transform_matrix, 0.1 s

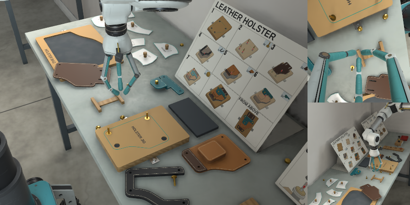R 433 -8 61, 0 -1 -100, -64 77 0, 15, tips 0 -14 200, 11 7 200, -12 7 200. Base. Camera 133 -782 704, 36 67 -64, 88 -47 0
matrix: -0.767 -0.642 -0.003 0.433 -0.642 0.767 -0.009 -0.008 0.008 -0.005 -1.000 0.061; gripper: 0.015; thumb: 0.000 -0.014 0.200; index: 0.011 0.007 0.200; middle: -0.012 0.007 0.200
base: 0.000 0.000 0.000

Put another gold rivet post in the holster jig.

matrix: -0.720 -0.694 0.008 0.469 -0.694 0.720 -0.005 0.038 -0.002 -0.009 -1.000 0.061; gripper: 0.014; index: 0.012 0.007 0.200
